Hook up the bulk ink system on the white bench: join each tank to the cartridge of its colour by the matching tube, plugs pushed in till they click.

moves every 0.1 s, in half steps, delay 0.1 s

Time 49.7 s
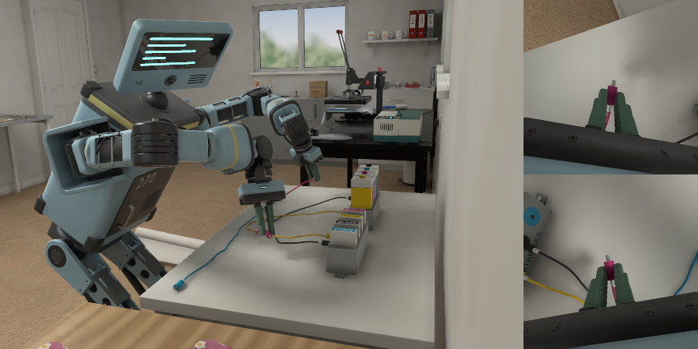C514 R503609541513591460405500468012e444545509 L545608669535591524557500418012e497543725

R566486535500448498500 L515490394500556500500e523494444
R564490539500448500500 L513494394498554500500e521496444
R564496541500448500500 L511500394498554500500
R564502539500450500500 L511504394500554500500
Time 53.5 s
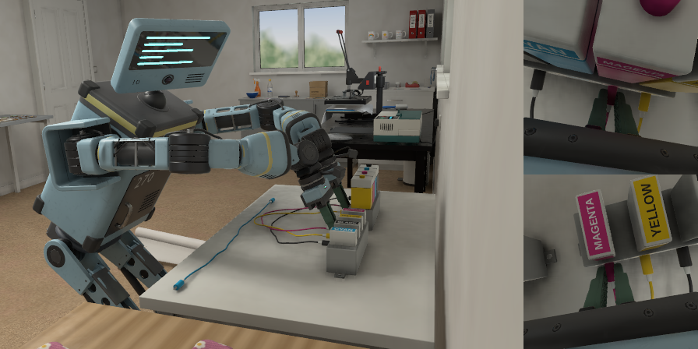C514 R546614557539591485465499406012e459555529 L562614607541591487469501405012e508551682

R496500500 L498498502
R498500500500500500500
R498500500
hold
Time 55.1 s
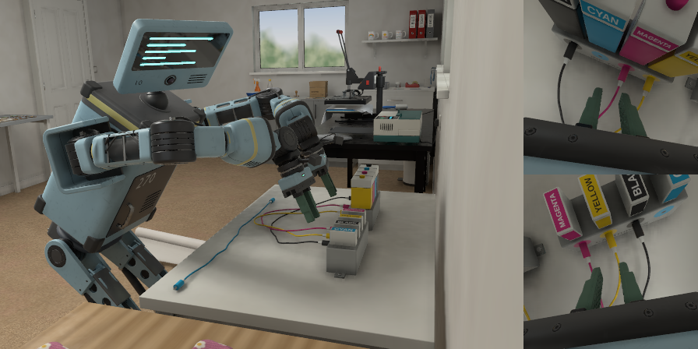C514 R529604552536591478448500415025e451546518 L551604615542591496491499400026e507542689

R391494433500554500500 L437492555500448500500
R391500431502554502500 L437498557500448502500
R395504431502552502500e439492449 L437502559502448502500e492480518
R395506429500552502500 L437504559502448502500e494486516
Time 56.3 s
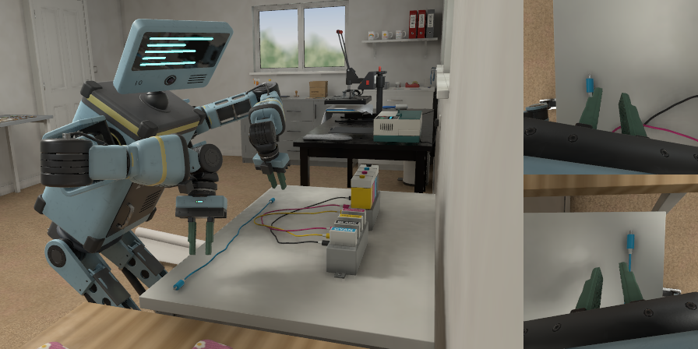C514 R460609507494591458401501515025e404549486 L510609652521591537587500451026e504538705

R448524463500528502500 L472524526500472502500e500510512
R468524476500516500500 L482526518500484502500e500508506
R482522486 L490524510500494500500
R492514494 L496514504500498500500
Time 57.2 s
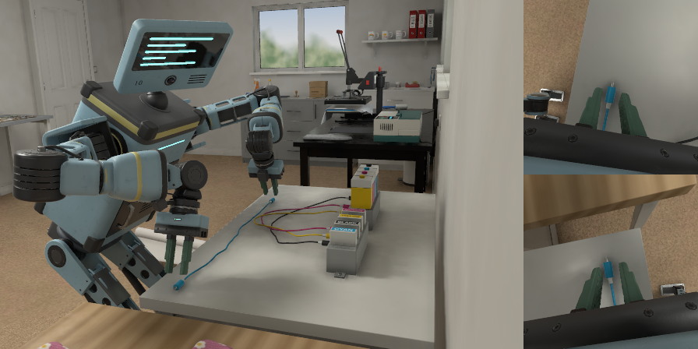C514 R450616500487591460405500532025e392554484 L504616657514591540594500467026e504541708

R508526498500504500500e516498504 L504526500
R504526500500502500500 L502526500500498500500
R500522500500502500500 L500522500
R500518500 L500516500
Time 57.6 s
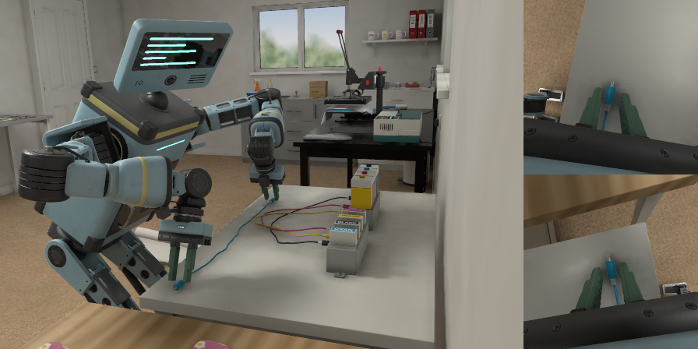C514 R451621500486591460406500534025e394554484 L505621657513591540595500468026e505544707

R500510500 L500508500
hold
hold
R500504500500500500474 L500502500500500500474
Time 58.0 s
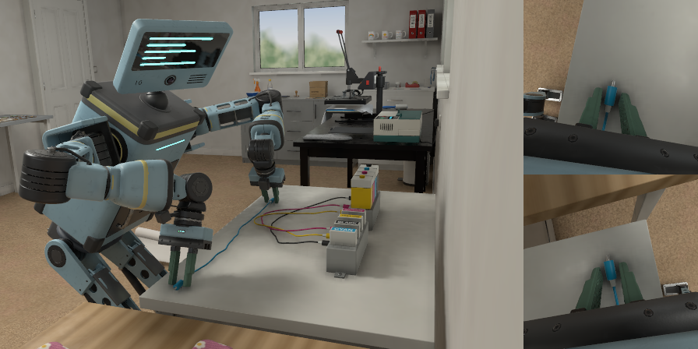C514 R451623500485591460406500535025e395555484 L505623657513591540595500469026e505545706

hold
hold
hold
hold
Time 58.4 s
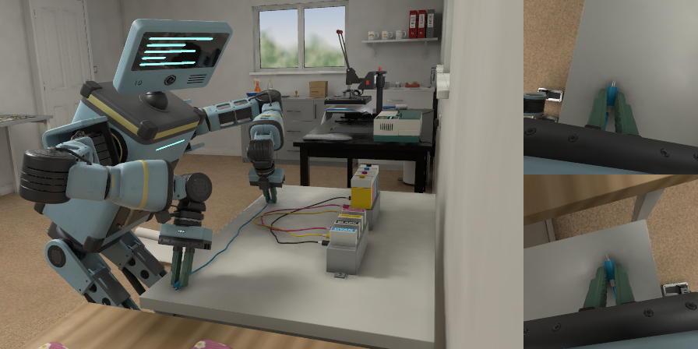C514 R451623500485590460406500535012e395555484 L505623657513591540595500469012e505545706

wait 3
R516496494500496500500 L514496496500504500500
R530486490500490500500 L528486490500510500500
R544474491500478500500 L536478486500522500500
R554468491500464500500 L542474482500534500500
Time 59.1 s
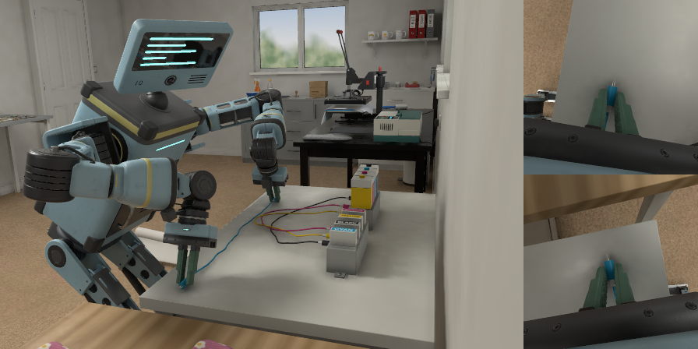C514 R456621498487591460404500529012e397554484 L509621656515591539593500463012e505545706

R568464497500456500500 L550470479500544500500
R578462503500450498500 L556466475500550498500e494476502
R582464511498448498500 L560466471500552498500e494476502
R580468517498448500500 L558468469500552500500e496486500
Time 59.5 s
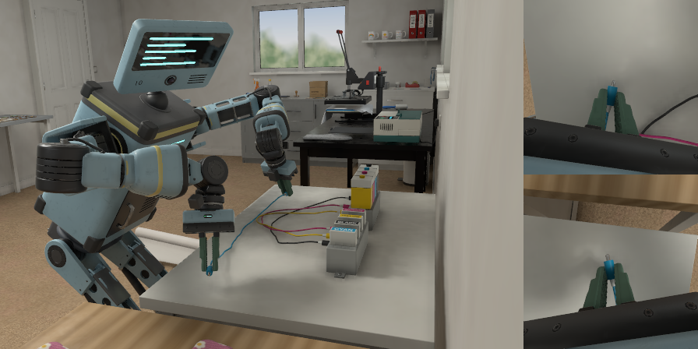C514 R471613498502591458400500495012e402551486 L520614651528591532575500434012e504541706

R582472525500446500500 L558470465500552500500e496488502
R580476533500448500500e538482514 L556474463500552500500e496488502
R578480539500448500500e542486516 L556476459500552500500
R578484543500448500500e540488516 L556478457500552500500
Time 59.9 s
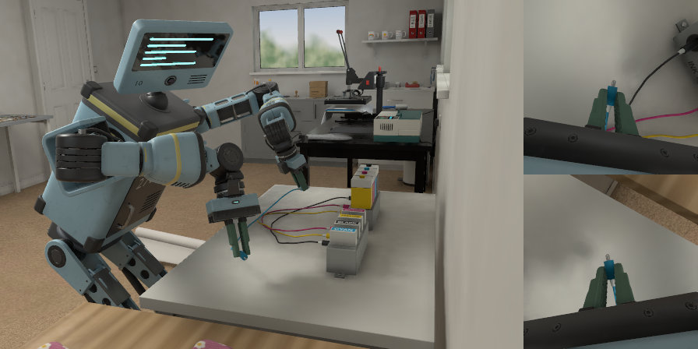C514 R489607504518591462410500456012e411547489 L533608643538591519544500410012e503538706

R577492545500446498500e542494518 L555486455500552500500
R575498547500448498500e544498521 L555492453500552500500
R575502551500448500500 L555498451500552498500
R573508549500448500500 L553508453500552498500
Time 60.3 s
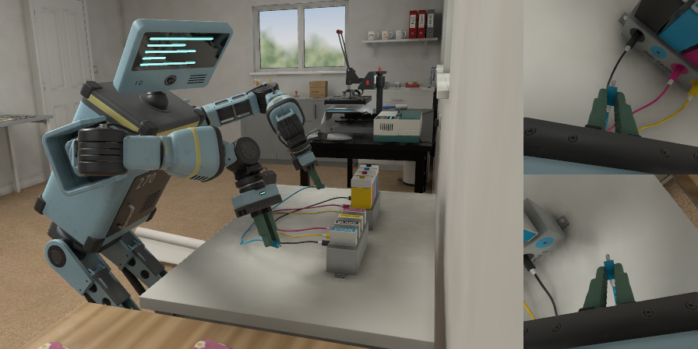C514 R506605514532591472434500425012e420545493 L545605633542591503506500400012e504538704

R568514543500450498500 L546516459498548500500
R562520537500458500500 L540520464498542500500
R558526527500474500500 L538528470500528500500
R552530517 L538532476500514500500
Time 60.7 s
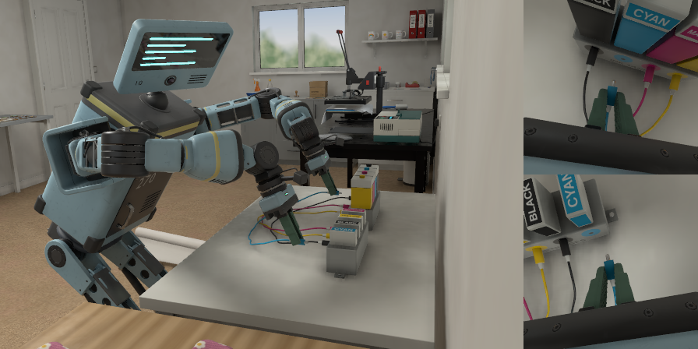C514 R521609523539591484463500407012e430548498 L555609624541591488472500404012e506543701

R538530504 L530528482
R526522498 L520522490
R510512498 L510512496
hold
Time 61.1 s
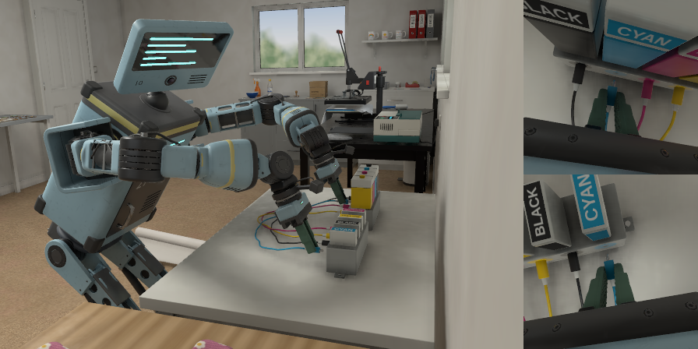C514 R528614524539591485465500406012e437551502 L561614621540591486469499405012e507548696

R500500500
R500500498
hold
R504500496 L502500500
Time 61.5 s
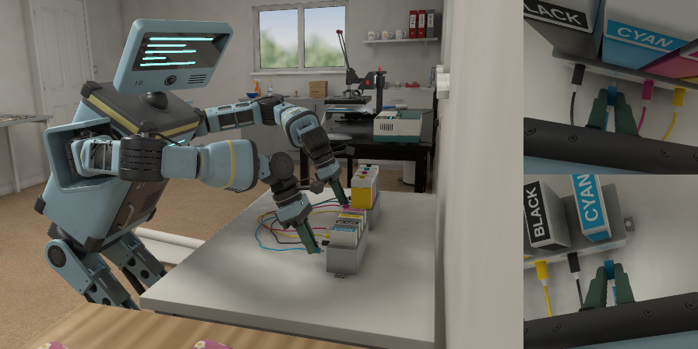C514 R529615524539591485465500406012e437552502 L561615621540591486469499405012e507548696

R508498494 L504498498
R508498496 L506498496
R508500496 L508500496
R512500496 L510500496
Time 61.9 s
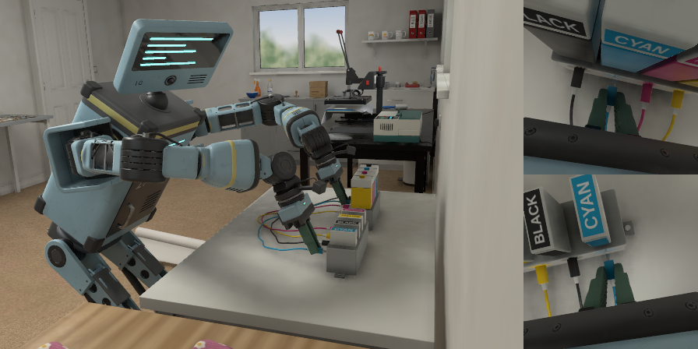C514 R530614523539591485465500406012e438552503 L563614620540591487469500405012e507548695

R514500496 L514500496500500498500
R518500494500500496500 L518500494
R524500488498500494500 L526498492500500496500
R534500484496500494500 L534498488498500492500
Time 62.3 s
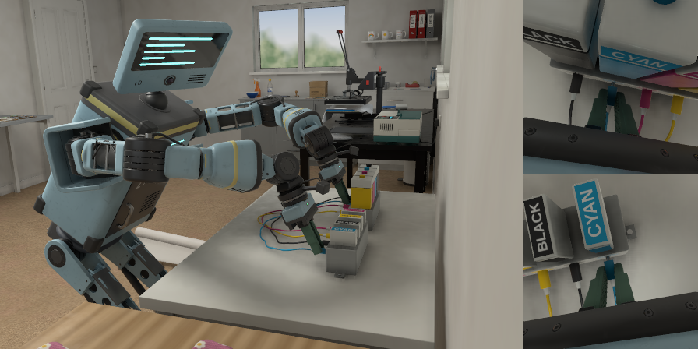C514 R532615523540591486465500406012e439553504 L564614620540591487469500405012e508549693

R540500482496500492500e512496512 L540498488496500490500
R540500482 L540498486
R534498484 L534498488
R534500484 L534498488
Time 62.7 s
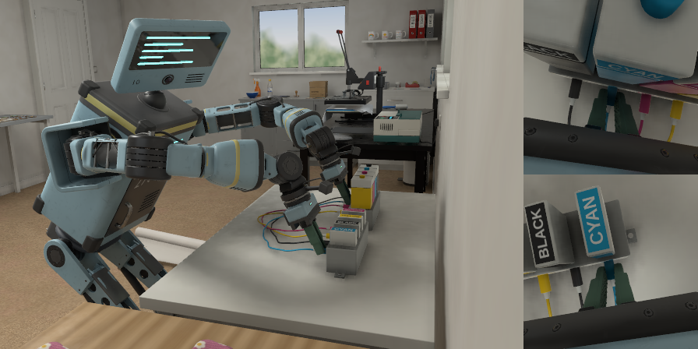C514 R533615522539591485465500406012e441552506 L566615619541591487469500405012e508550691

hold
hold
R516500492498502494500 L516498494496500496500
R500500498500502496500 L500498500498500500500
R496500500500500498500 L496498502
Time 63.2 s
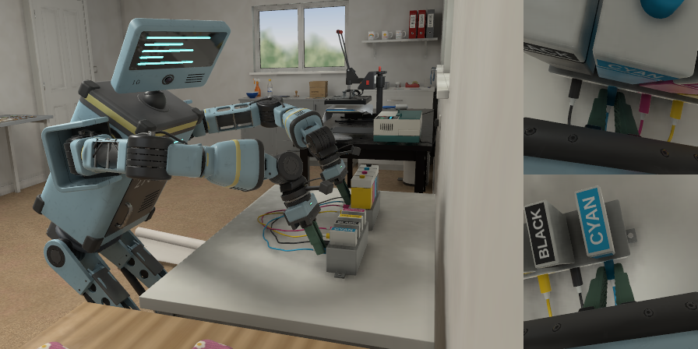C514 R533614522539591485465499406012e441552506 L566615619540591487469500405012e508550692

hold
L500498500500500500500
hold
hold
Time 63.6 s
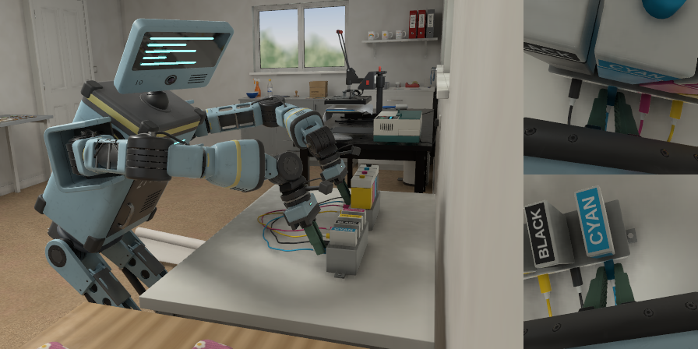C514 R533615522539591485465500406012e440552505 L566615619540591487469500405012e508549693

R498498500500502500518 L498498500500500500518
L498496502
R498496500
R498494500 L498494500
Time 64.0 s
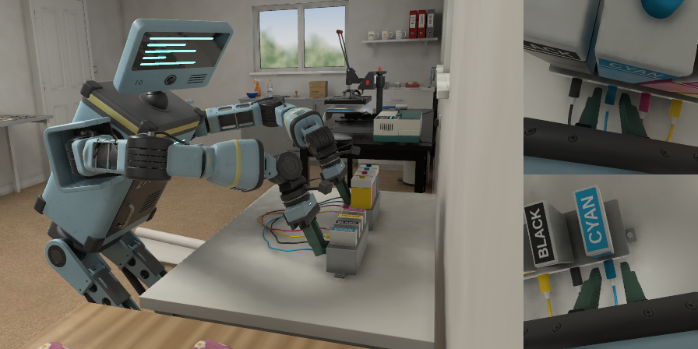C514 R533614522539591485465500406030e440552505 L565614619540591487469500405030e508549693

R494484502 L496484502
R488470504 L488468504
R474446508 L474448510e492466520
R460430514 L460430514e488454528
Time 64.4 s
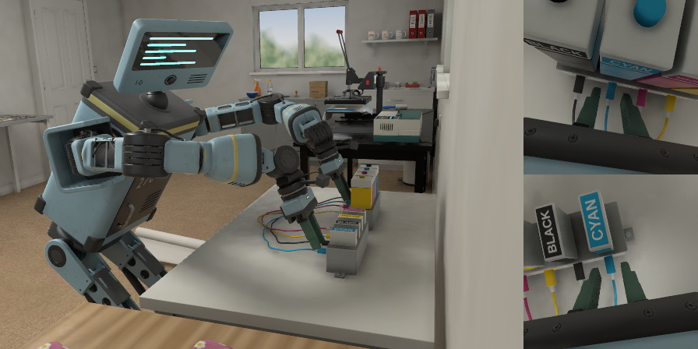C514 R531609523539591485465500406030e439550504 L563609620540591487469500405030e507547694

R446424517 L446424519e484454538
R440428519 L440428519e482456538
R440444517 L442444519
R450454515 L450454517
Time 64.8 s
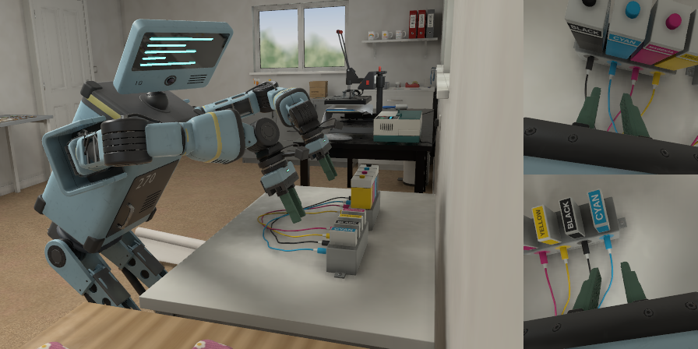C514 R519593527540591485465500406030e431542499 L552593624541590486469500405030e504537702

R464470514 L462470514
R476480510 L476480508
R488492504 L488492504
R496498500
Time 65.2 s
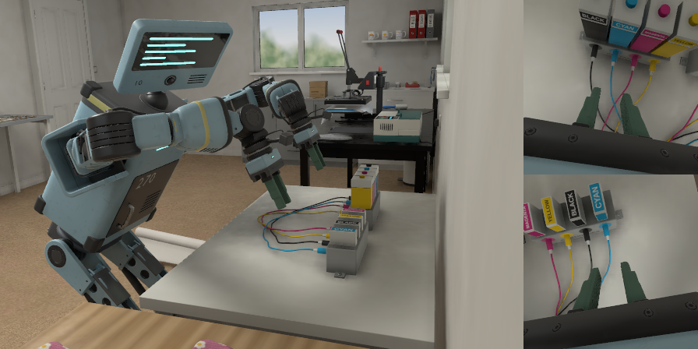C514 R512587529540591485465500406030e425538497 L545587627540590487469500405030e501533707

hold
hold
hold
hold
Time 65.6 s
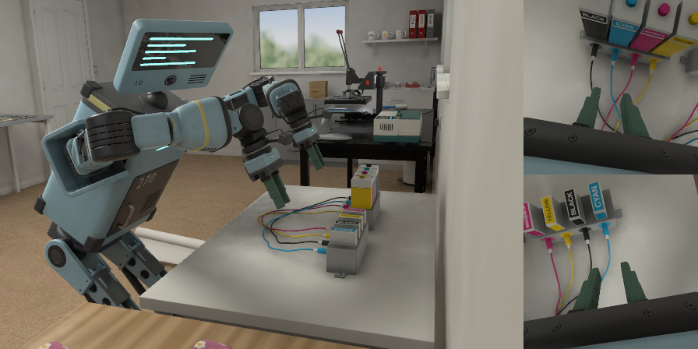C514 R512587529539591485465500406030e425538497 L544587627540591487469500405030e501533708

hold
hold
hold
hold
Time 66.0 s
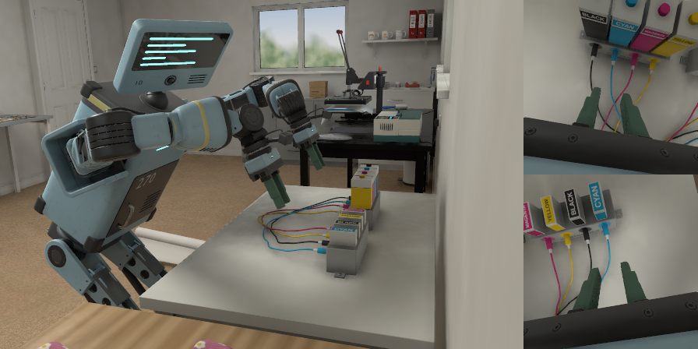C514 R512587529539591485465500406030e425538497 L544587627540591487469500405030e501533708

done
